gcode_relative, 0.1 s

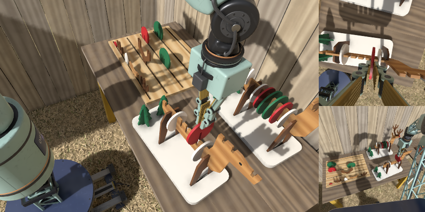R 653 -393 323, 0 0 -100, 10 -99 0, 7. Base. Camera 336 -698 875, 31 57 -76, 89 -46 1

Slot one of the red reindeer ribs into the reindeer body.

G91 G1 X-0.6 Y0.3 Z-8.6 A0.0 B0.0 C0.0 S0.2
